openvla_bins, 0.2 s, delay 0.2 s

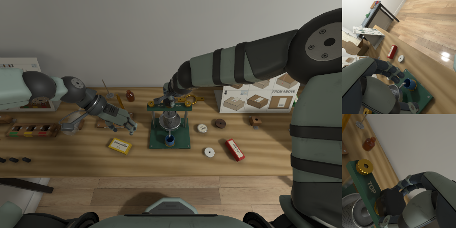R -6 -59 611, 1 59 81, -31 -77 56, 47, tips 12 9 105, 21 69 106, 5 69 105, -8 34 50. L -169 58 507, 0 59 81, -100 -8 6, 46, tips 12 -10 104, 20 -68 105, 5 -69 105, -8 -34 55. Base. Head 0 54. Camera 695, 0 -59 -81

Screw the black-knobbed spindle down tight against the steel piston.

128 128 128 129 152 160 107 127 122 129 129 131 129 127 131 129 128 127 129 128 128 128 128 128 128 146 128 128 128 128 128 128 128 128 128 128 128 128 128 128 128 128 128
